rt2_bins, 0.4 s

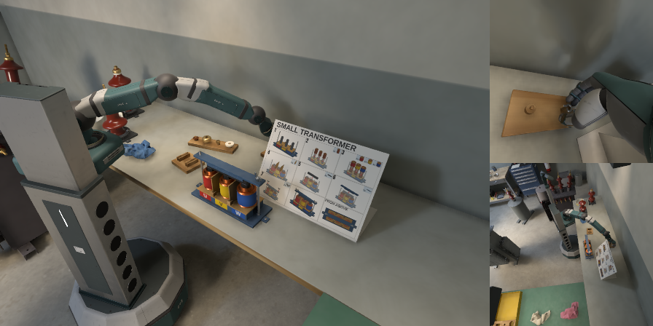R 430 -675 41, 0 0 -100, 46 -89 0, 28, tips 15 25 124, 21 68 125, 5 68 125. Base. Camera -732 -925 814, 77 28 -57, 32 -95 -4

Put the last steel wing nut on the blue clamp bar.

0 128 128 128 128 128 128 209 128 132 128 128 125 128 128 124 128 128 128 128
